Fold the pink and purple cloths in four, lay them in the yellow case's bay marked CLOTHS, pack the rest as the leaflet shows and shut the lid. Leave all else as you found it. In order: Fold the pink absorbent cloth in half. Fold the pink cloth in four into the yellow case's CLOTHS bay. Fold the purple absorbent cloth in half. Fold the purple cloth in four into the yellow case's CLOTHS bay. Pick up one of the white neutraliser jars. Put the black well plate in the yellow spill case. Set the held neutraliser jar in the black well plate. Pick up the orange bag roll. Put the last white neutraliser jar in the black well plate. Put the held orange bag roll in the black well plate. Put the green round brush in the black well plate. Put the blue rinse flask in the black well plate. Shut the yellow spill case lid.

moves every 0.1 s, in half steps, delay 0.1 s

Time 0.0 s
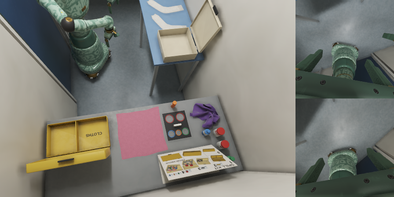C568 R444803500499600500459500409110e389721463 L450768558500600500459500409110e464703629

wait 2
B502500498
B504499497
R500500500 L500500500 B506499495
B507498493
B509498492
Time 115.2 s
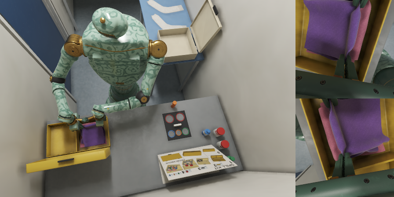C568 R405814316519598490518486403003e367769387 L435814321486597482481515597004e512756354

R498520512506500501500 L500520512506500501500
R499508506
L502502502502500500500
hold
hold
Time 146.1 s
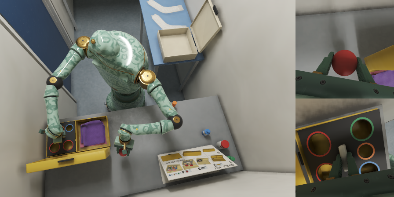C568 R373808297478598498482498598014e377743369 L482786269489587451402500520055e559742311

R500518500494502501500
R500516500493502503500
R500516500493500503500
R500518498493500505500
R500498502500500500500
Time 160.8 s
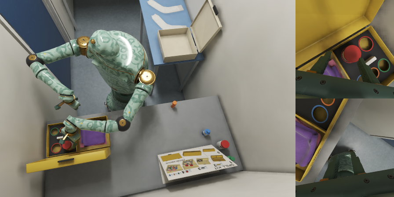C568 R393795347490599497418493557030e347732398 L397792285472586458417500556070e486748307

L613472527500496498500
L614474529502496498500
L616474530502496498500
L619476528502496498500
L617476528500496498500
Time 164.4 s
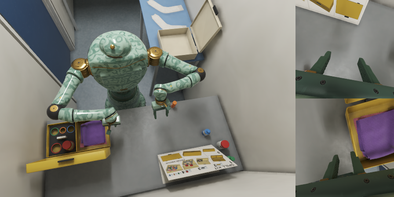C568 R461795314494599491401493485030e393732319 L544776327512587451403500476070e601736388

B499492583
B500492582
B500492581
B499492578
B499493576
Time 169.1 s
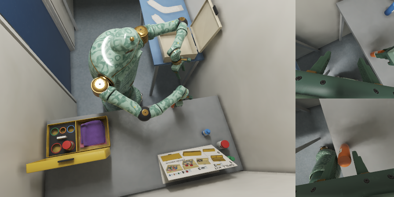C568 R576808363500600500518500402036e514751325 L585776410544587475450500413070e580736493

hold
R500500500
R500500500500500500464
hold
hold
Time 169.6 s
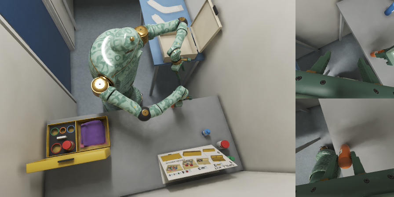C568 R576809363500600500518500402031e514752325 L585776410544587475450500413070e580736493

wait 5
R492482500
R484462499500502500500
R466438497500510500500
R444422497500520500500
R422416494500530500500
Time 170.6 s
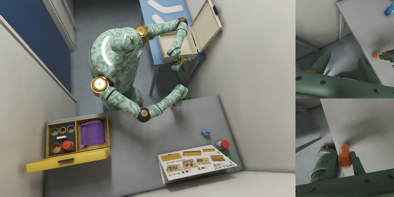C568 R573804363500600500517500401031e513747321 L585776410544587475450500413070e580736493

R407420493502538502500
R403430495502542502500
R409438496502538502500
R427452495500530502500
R447466497500524502500
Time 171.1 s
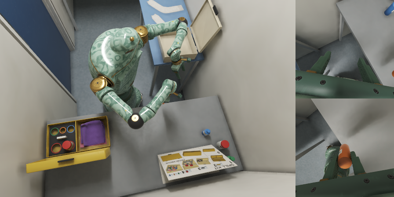C568 R549783361501600500483500401031e501728307 L585776410544587475450500413070e580736493

R468480498500514502500
R482488498500508502500
R492494500
hold
hold
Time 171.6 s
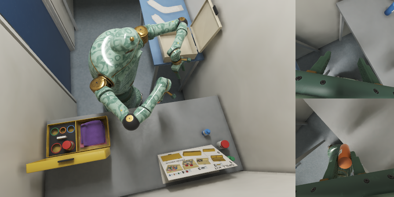C568 R541777361500600500471500404031e496721304 L585776410544587475450500413070e580736493

B500500499
B501500491
B503500475
B505501457
B506501444
B506501437
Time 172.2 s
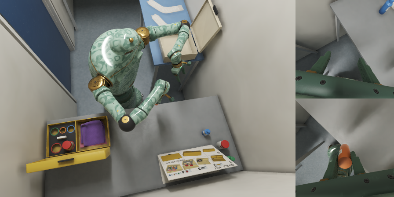C568 R537777355500600499464500407031e489721302 L585776401542586472444500417070e586736484

B506501438
B506501442
B505501452
B503501469
B502501487
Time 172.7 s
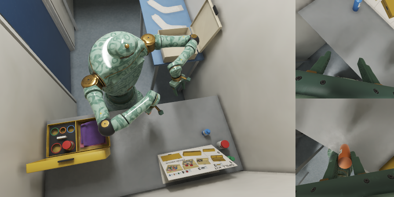C568 R523777337500600500445500417031e464721296 L579776372535587464428501431070e598736453

R499498504500500500500 B503503491
B506508482
B511514467
B515518455
B519522445
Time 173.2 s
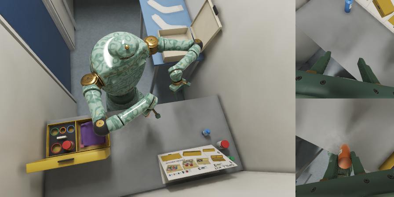C568 R521777333500600500438500421031e459721297 L579776363532586461423501437070e605736443

B521526438
R500498500 B523527434
B523527433
B522526436
B521525440
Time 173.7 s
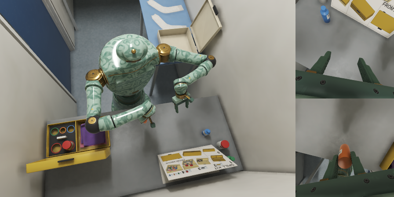C568 R516777322500600500422500437031e447721300 L580776338522587455410500456070e623736409

B518521448
B514517460
B509512472
B505506485
hold
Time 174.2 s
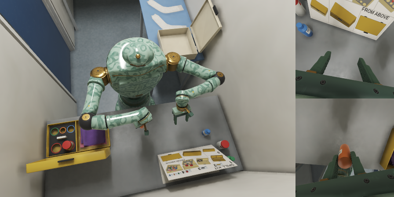C568 R511777313500600500412500452031e440721305 L577776318514587452404500473070e632736381

hold
hold
hold
hold
hold
L515502497
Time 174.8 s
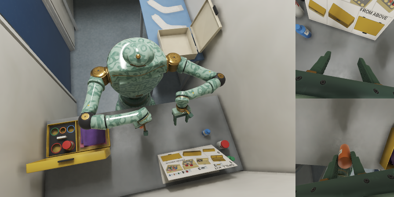C568 R511777313500600500412500453031e439721305 L577776317514587452404500473070e632736380

L535506489500498500500
L559512479500496500500
L581514472500494500503
L597518467500494500500
L605520464500494500500
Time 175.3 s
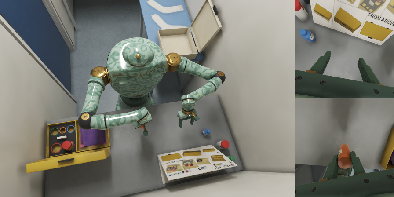C568 R511777313500600500412500453031e439721305 L589779313515587452404500471073e635740386

L610520463500494500500
L608520463498494500505
L608520463498492500500
L610520463498492500500
L608520463500494500500
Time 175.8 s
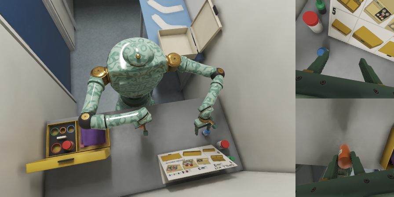C568 R511777313500600500412500453031e439721305 L615784303517587453406500466078e637744394

L608518463500494498500
L606518462498492498500
L604518462498492500503
L595516466498494500500
L582514470498496498500
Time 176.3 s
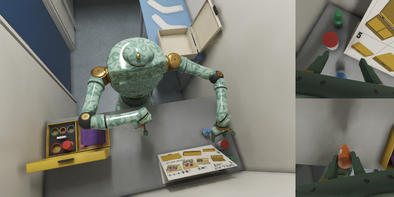C568 R511777313500600500412500453031e439721305 L647790292520587455409500460081e635747389

L560510477498496498500
L540506484
L524502491
L513500495
hold
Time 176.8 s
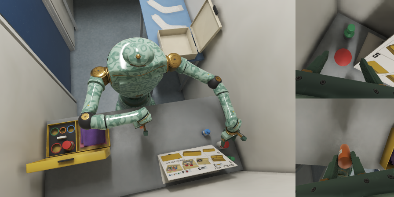C568 R511777313500600500412500453031e439721305 L662793287521587455410500457081e632749382

L500498498500498500500
hold
hold
L498510500e500498500
L498522498e498502500
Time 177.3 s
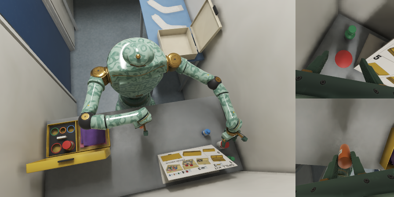C568 R511777313500600500412500453031e439721305 L663793286522587455410500456081e632749381

L499536496
L499546494
L501544496
L501534496498500500495
L500524498
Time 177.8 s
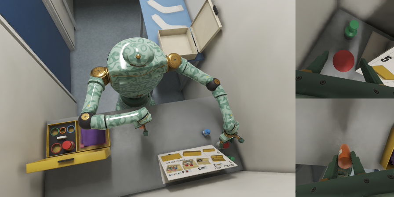C568 R511777313500600500412500453031e439721305 L663803285522587455410500456081e631752379

L500518500500500500478
L500512500
hold
L500508500
L500508500500500500490
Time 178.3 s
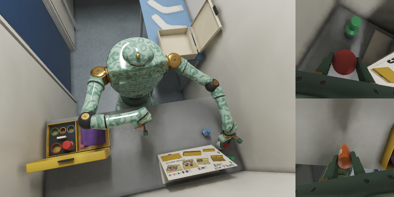C568 R511777313500600500412500453031e439721305 L663807284522586455410500456055e630754378

L500508500500500500490
L500508500502500500490
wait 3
L500488500
L498466502
L493426507500504500500
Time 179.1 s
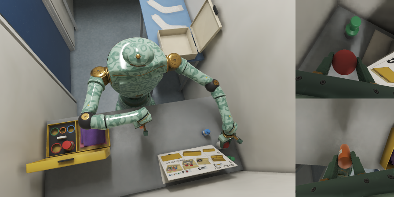C568 R511777313500600500412500453031e439721305 L663806284522587455410500456055e630754378

L482400519500506500500
L469394534500508500500
L453406550500510500500
L437428569500512502500e527470577
L424452583500512502500e524472591
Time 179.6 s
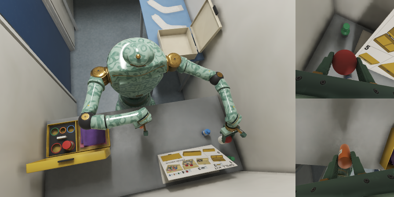C568 R511777313500600500412500453031e439721305 L655782292519586454407500463055e635746388

L416474591500512500500e518484591
L413488595502514500500
L416494591502514502500
L422496584502510502500
L437496567502508502500
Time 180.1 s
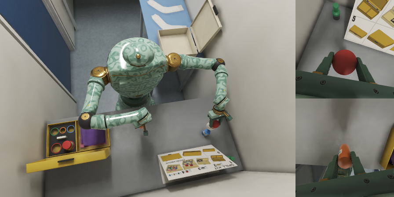C568 R511777313500600500412500453031e439721305 L634777316514586452404500473055e639741412

L453496550502508500500
L471498531
L482498517
L492498509
hold
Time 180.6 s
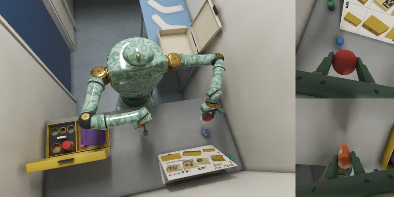C568 R511777313500600500412500453031e439721305 L624777326512587452403501477055e639740421

hold
hold
B500498495
B500491482
B501481464
L492496498500500500500 B501473449
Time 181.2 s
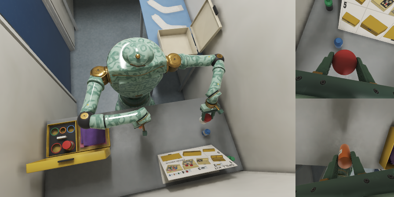C568 R510777313500600500411500454031e435721306 L623777324511587452402500478055e637740418

B500470441
B500470442
B500474449
B500480462
B500490480
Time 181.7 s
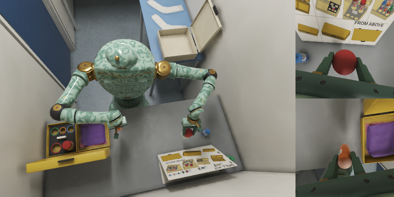C568 R474777309500600500404500472031e399721317 L588777298501587451400500498055e620740386

B500497490
B500500486
B501500474
B501498460
B502497448
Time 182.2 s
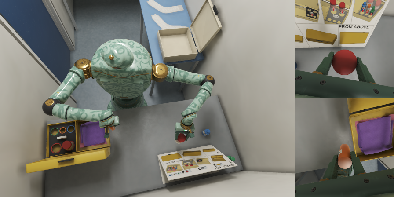C568 R463777310500600500402500480031e390721323 L575777290497587450400500506055e615740376

B502497439
B502497431
B501497427
B501497425
B502496424
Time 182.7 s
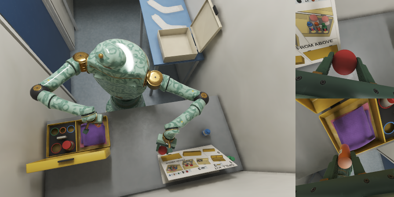C568 R438777315500600500400500501031e369721345 L544777271486587452404500527055e600740344

B502496428
B502497434
B501498441
B501498449
B501498461
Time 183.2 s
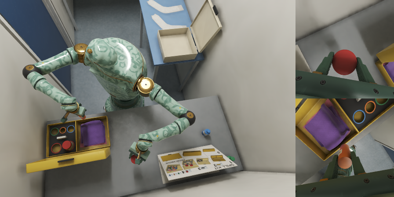C568 R409777330500600500405500530031e353721375 L498777257473587458416500554055e576740314

B501498474
B500499488
hold
hold
hold
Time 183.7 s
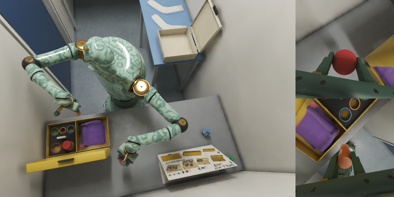C568 R402777336500600500407500538031e350721386 L484777256470587461421500561055e567740306

hold
hold
hold
R500502510500504500500 L500478502
R500506520500508500500 L499456504
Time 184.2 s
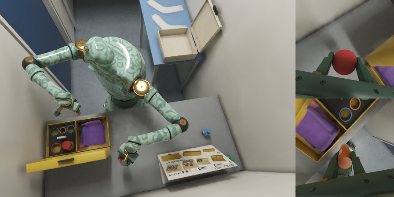C568 R402777336500600500407500538031e350721386 L484777256470587461421500561055e567740306

R501510537500512500500 L493428513
R501512547500516500500 L483410525500502500500
R500512549500518500500 L468408547500504500500
R499512543500518500500 L454420566500504500500
R499510533500514500500 L440442584498504500500
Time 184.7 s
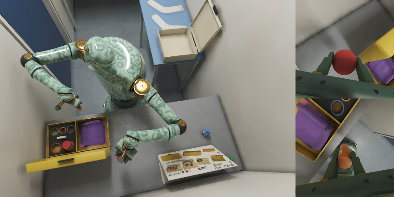C568 R402780345500600500413500549031e347720391 L481758262469587461421500562055e562737302

R499508524502508498500 L431466596500506500500
R500504518502506498500 L426486603500506500500
R500502510500504500500 L424500603500506500500e424460462
R499500506 L419508598
L412512590502504502500
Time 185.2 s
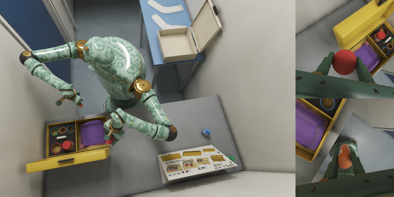C568 R402782351500600500417500556031e345720394 L463750287468587462424501565055e546729291

L401516576502506502500
L392520558500506500500
L385524536500506500500
L379526514500506502500e377516493
L379528492500506502500e393538496
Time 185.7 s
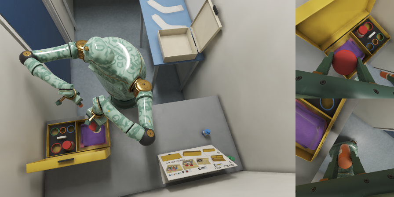C568 R402782351500600500417500556031e345720395 L435755304467587463427501568055e513721285

L383528474500506502500e404548503
R502498500 L385528462e413552509
L387526455500504502500
L388528451500506502500
L388532449500506502500
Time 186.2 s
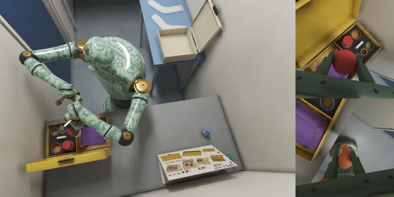C568 R402782351500600500417500556031e345720395 L407762298465587465429500571055e487732286

L390536447498506502500
L394544450498506502500
L403556454
L416568460497504504500
L435576468
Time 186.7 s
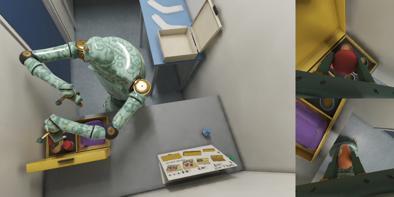C568 R402782351500600500417500556031e345720395 L375774283464587467433500574055e465743297

L455578479498504502500
L476566489
L491550496
L498532500
L502518500
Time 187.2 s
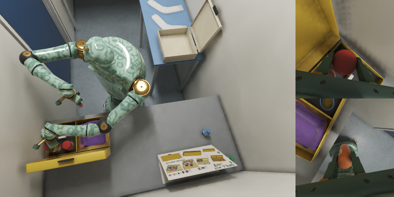C568 R402782351500600500417500556031e345720395 L364791278462587467435500576055e456751305

L502506500
hold
hold
hold
L500500502
hold
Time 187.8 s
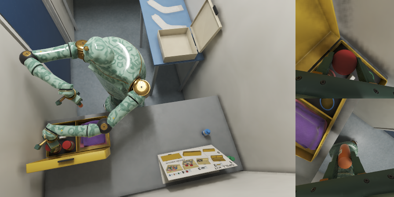C568 R402782351500600500417500556031e345720395 L364795278462587467435500576055e457753305

L500502502
L500506502
L500510502
L502514502
L502518500
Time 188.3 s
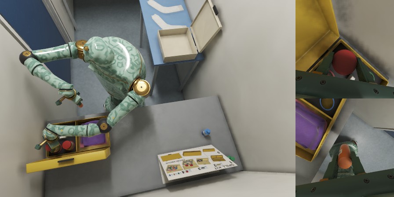C568 R402782351500600500417500556031e345720395 L363797278462587467435500576055e456753306

L502522500
L500524502
L502526500
L502520500
L502512500
